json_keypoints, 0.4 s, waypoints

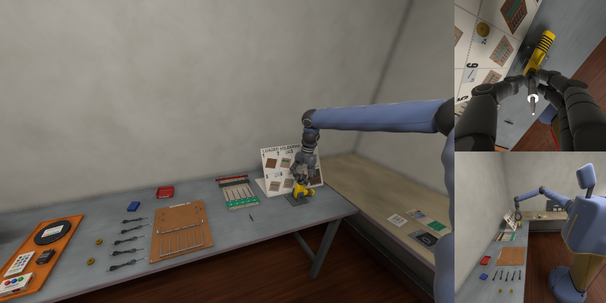R 770 -642 950, -1 0 -100, -90 -44 1, 17, tips 0 -21 176, 15 20 178, -15 19 178. Base. Head -16 27. Camera 144 -33 1523, 86 -24 -46, -27 -96 0
{"arm": {"points": [770.9, -641.6, 1070.2, 786.7, -633.6, 950.0, 753.5, -650.1, 950.3], "thumb": [0.0, -20.5, 176.4], "index": [15.2, 19.6, 177.7], "middle": [-15.2, 18.6, 177.7]}, "base": [0.0, 0.0, 0.000], "head": [-0.277, 0.469]}

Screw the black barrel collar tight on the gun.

{"arm": {"points": [771.2, -646.9, 1069.9, 780.7, -650.2, 949.8, 759.5, -642.7, 950.0], "thumb": [0.0, -8.5, 171.9], "index": [15.2, 11.5, 175.0], "middle": [-15.2, 9.7, 174.8]}}
